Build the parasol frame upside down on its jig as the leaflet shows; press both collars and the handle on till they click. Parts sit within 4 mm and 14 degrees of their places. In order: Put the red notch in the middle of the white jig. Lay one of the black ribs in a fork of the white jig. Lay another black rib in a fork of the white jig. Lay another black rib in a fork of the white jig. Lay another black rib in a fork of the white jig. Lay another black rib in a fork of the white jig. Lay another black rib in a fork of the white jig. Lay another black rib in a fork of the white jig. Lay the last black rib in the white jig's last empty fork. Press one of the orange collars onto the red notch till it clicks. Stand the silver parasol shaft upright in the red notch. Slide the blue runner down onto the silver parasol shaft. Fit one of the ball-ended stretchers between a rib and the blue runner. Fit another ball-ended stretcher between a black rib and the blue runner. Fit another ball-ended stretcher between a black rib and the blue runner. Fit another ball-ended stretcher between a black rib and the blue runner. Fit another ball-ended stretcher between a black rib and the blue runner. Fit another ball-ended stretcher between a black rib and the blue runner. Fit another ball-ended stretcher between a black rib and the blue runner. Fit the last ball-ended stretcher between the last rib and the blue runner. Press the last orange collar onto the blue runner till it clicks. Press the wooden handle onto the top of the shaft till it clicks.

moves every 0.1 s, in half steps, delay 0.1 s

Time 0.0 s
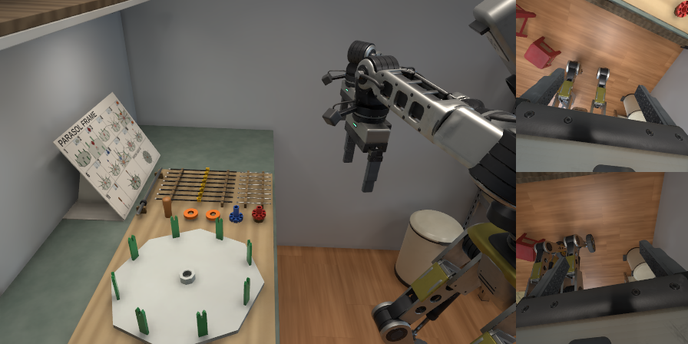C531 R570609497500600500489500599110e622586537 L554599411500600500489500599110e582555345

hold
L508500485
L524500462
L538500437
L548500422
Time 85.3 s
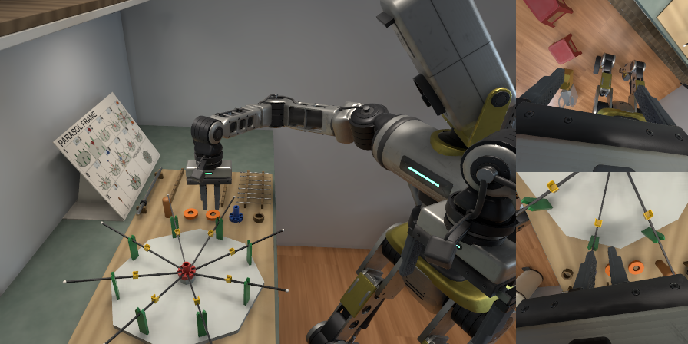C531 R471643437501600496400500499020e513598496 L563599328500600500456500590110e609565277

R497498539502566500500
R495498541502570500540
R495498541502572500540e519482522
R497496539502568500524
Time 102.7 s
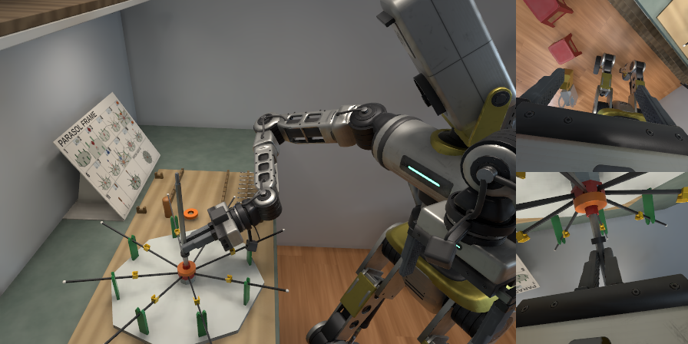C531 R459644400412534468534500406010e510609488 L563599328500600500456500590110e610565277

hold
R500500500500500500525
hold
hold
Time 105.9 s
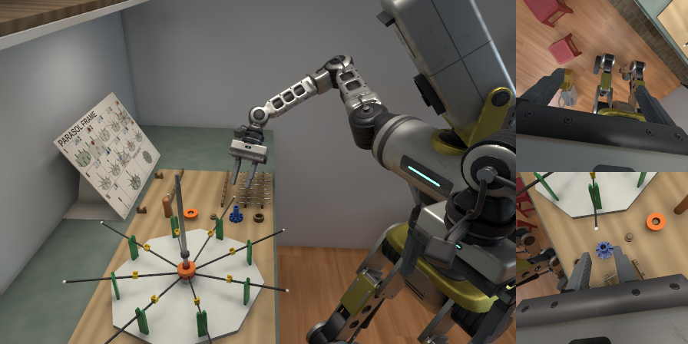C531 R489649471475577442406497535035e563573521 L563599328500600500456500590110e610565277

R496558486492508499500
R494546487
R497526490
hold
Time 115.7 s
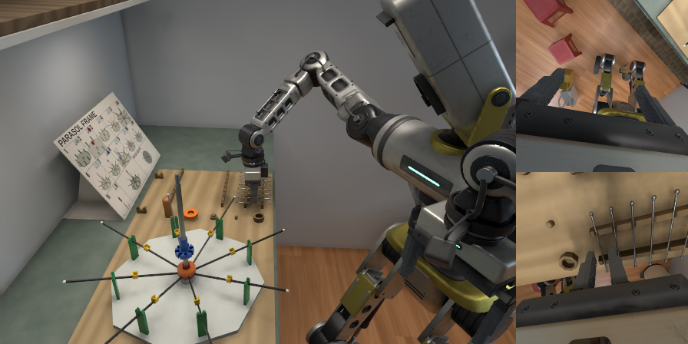C531 R500666480507600500502500600020e544570516 L563599328500600500456500590110e610565277

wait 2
R502514500
R502526500
R500530500
R500526500
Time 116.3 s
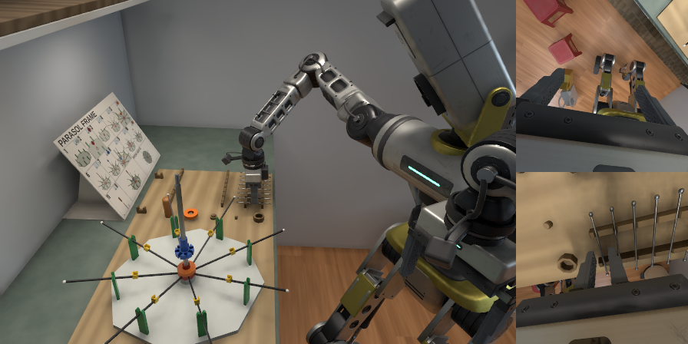C531 R500668480507600500502500600020e543572516 L563599328500600500456500590110e610565277

R502516500
R502506498500500500480
hold
hold
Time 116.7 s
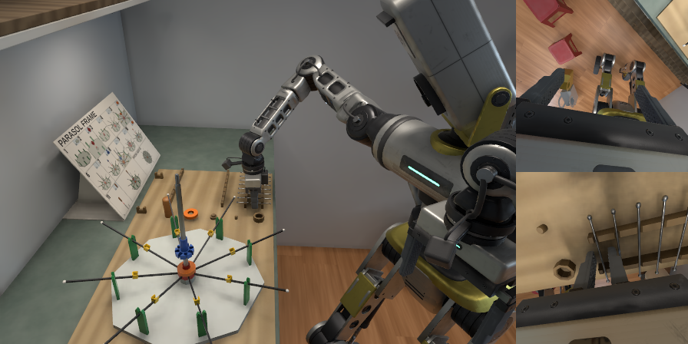C531 R501672480507600500502500600018e541574516 L563599328500600500456500590110e609565277

hold
R500494500
R498470500
R498440500500498500500
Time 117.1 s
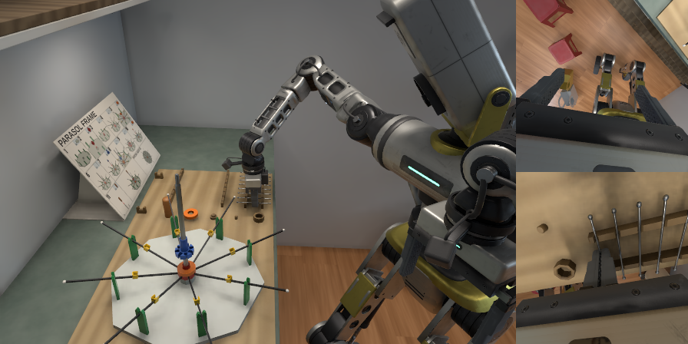C531 R501672480507600500502500600002e541573516 L563599328500600500456500590110e609565277

R498410500
R497394494502492498500
R493404479504468497500
R489428465506444497500
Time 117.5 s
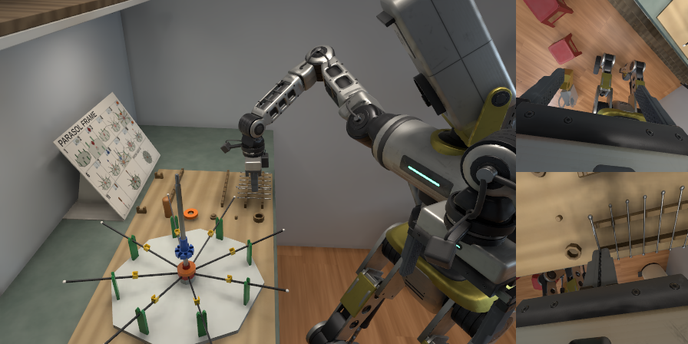C531 R500654479507600501499499600002e548565516 L563599328500600500456500590110e609565277

R487458459507436495500
R487480459507438495500
R487494465508446497500
R488500469506452497500
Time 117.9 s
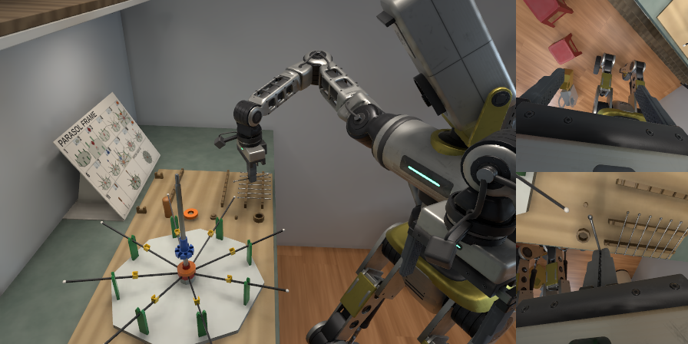C531 R498643472507599509457495590002e543571516 L563599328500600500456500590110e609565277

R488500469506450497500
R487500465506446499500
R485500460508438501500
R482500454508430501500
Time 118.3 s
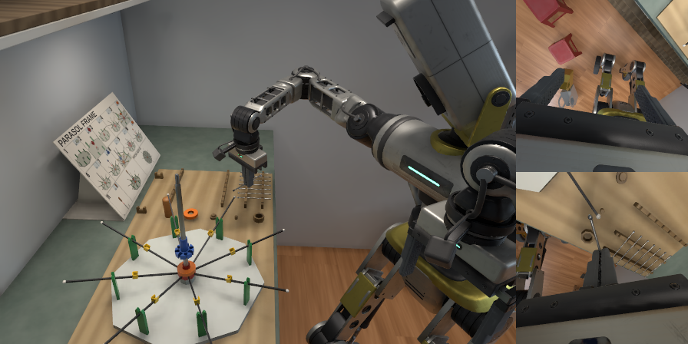C531 R495643465504599516427492567002e535583514 L563599328500600500456500590110e609565277

R481500450508428501500
R481500450508428501500
R482500452508430503500
R482500456507436505500e472528469
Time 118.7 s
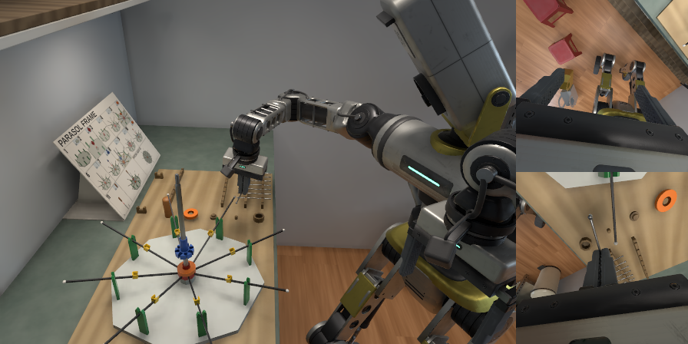C531 R491643454494598521403489521002e525599507 L563599328500600500456500590110e609565277

R485500462505444505500e479506481
R485500466504452503500e482500484
R487500465504454503500
R487500461503450504500
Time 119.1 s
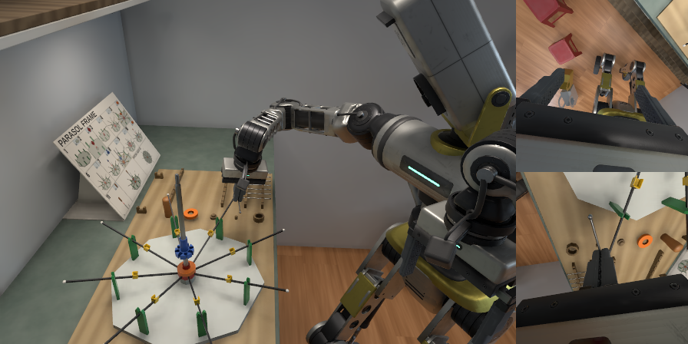C531 R487643446481596520404486478002e520603502 L563599328500600500456500590110e609565277

R484500456503440506500
R481500450503432508500
R481500446501428510500
R482500444501426508500
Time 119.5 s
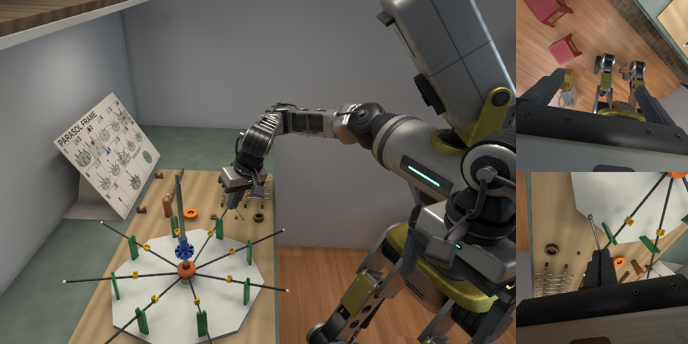C531 R484643436470595512423484439002e517605498 L563599328500600500456500590110e609565277

R482498444499428508500
R483498446499432508500
R488500453499442508500
R491500461497450506500
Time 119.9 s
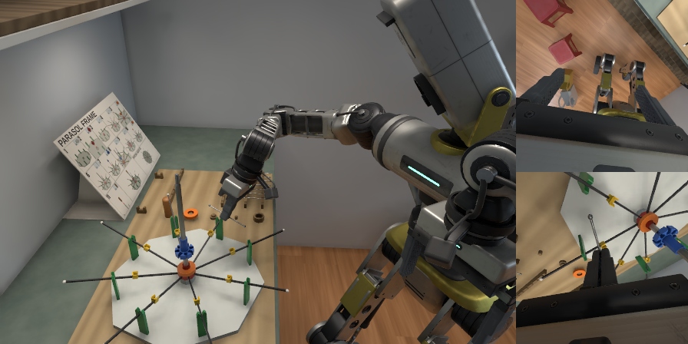C531 R480643424463593495466481408002e516606496 L563599328500600500456500590110e609565277

R491500465497454504500
R489500463497452504500
R490502457497448506500
R488504457497446506500
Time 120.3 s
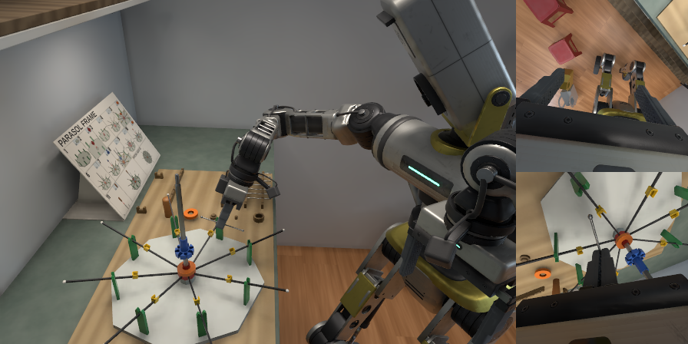C531 R478643416464591479502478402002e516606496 L563599328500600500456500590110e610565277

R489508461497450506500
R490512467499458504500
R489524475498474502500
R486532486498488502500
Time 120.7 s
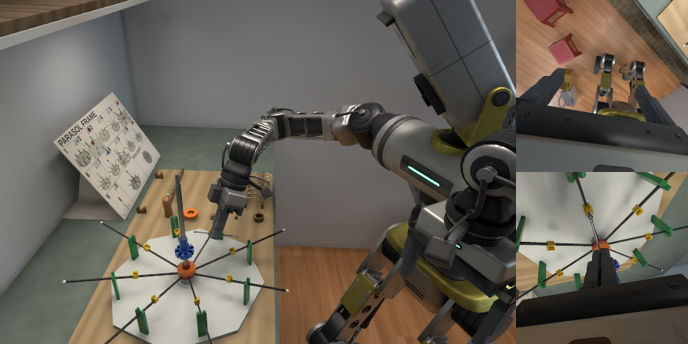C531 R476644408470589465537478410002e515608494 L563599328500600500456500590110e610565277

R491524493
hold
hold
hold
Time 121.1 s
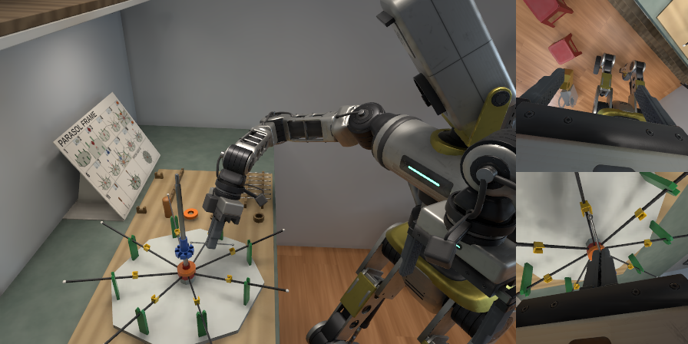C531 R474649405471588463542477412002e514610493 L563599328500600500456500590110e610565277

R498510502500498500500
R498520500
R498524500
R500520500
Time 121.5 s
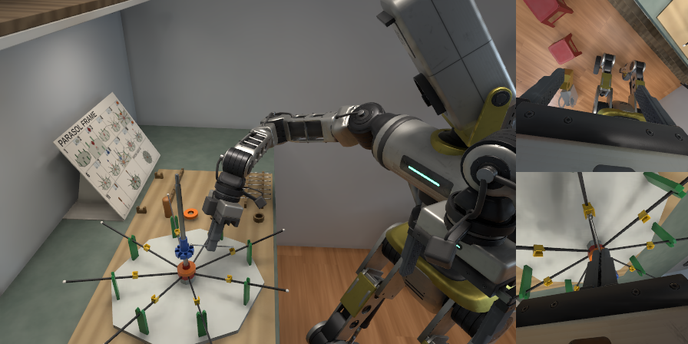C531 R474652406472588463543477413002e515610493 L563599328500600500456500590110e610565277

R500512500
hold
hold
hold
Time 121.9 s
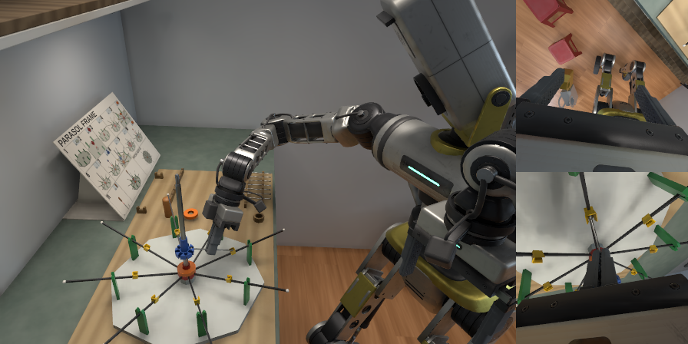C531 R474654406472588463543477413002e515611493 L563599328500600500456500590110e610565277

R500500500502500500517
hold
R500500500500500500500
hold
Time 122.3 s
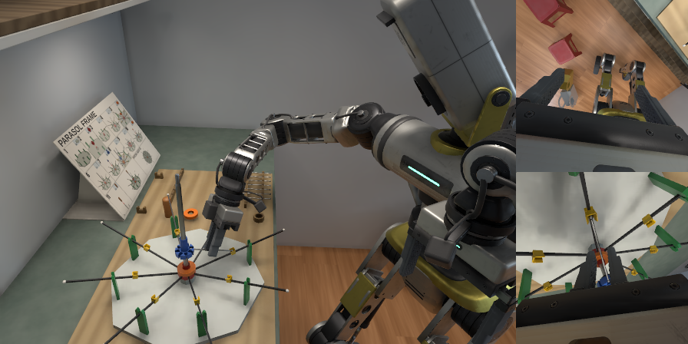C531 R474654406472589464543478413019e515611493 L563599328500600500456500590110e610565277

R505486505
R512464513
R516448528500514498500
R520448546501536494500
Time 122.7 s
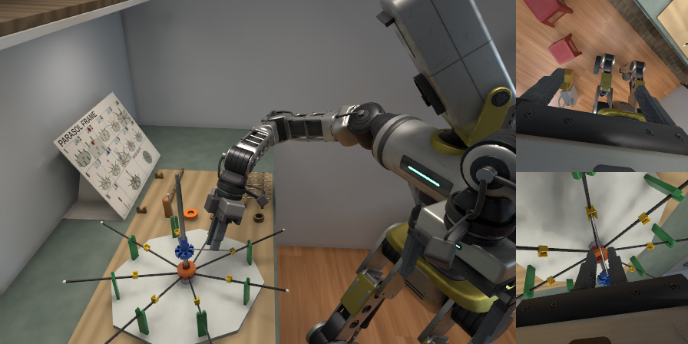C531 R475649408471589464542478412019e515610494 L563599328500600500456500590110e609565277

R520462558503554492500
R516480562505564491500
R512494563503570492500
R510500561503572490500
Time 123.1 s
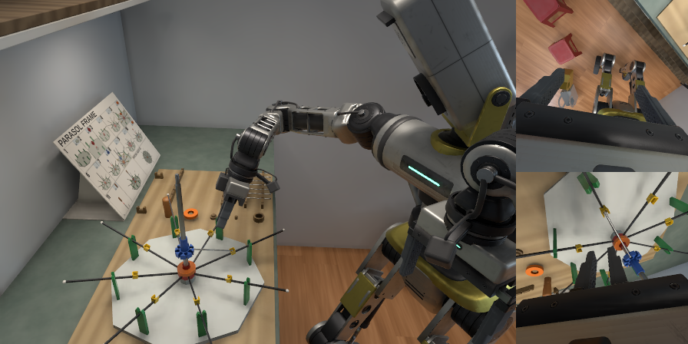C531 R479642420464591479502478402019e518604500 L563599328500600500456500590110e609565277

R512502559503570490500
R512502559503570490500
R514504559501570490500
R514504557499572490500
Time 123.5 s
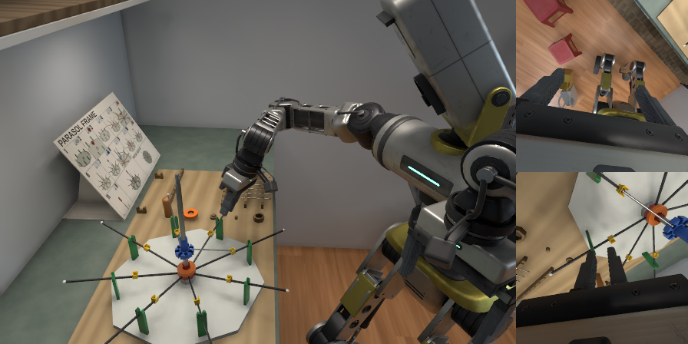C531 R482642433465594499451481415019e520602502 L563599328500600500456500590110e609565277

R516502556499572490500
R516502556497570492500
R518502556497570492500
R518502556495570491500
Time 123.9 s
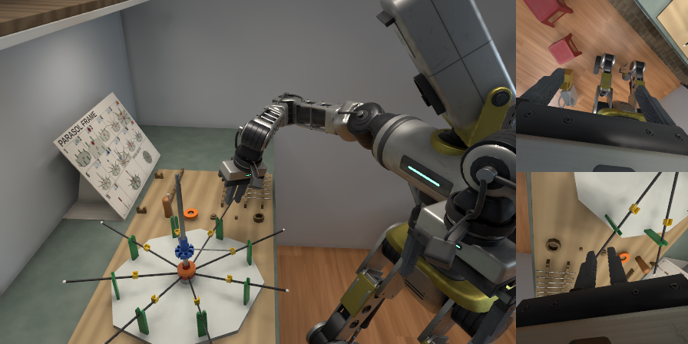C531 R485643445474596513414483452019e523599505 L563599328500600500456500590110e610565277

R515502554493570493500
R515504552493570495500
R519504550491570495500
R519504550491570495500
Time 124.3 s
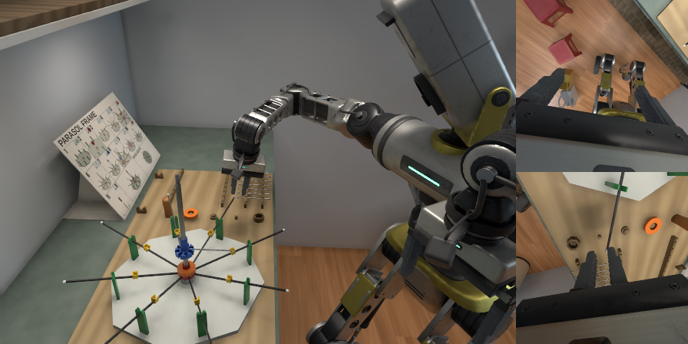C531 R489644457488598518401487502019e528593510 L563599328500600500456500590110e610565277

R517506550492570497500
R518508548490570499500
R518508548490570501500
R518508548490570501500
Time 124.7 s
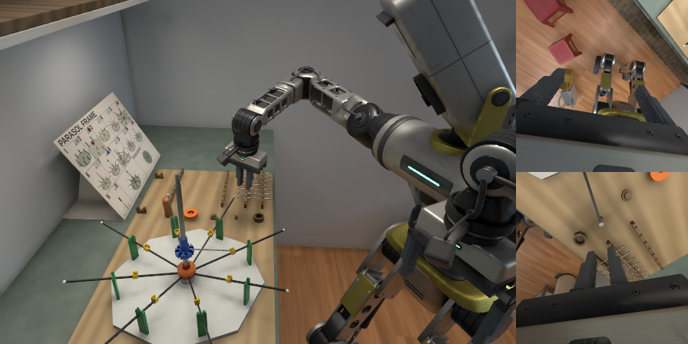C531 R492645467498599514416491553019e537581515 L563599328500600500456500590110e610565277

R518510546490570501500
R518512546490570503500
R518514546493568505500
R518516544493566505500
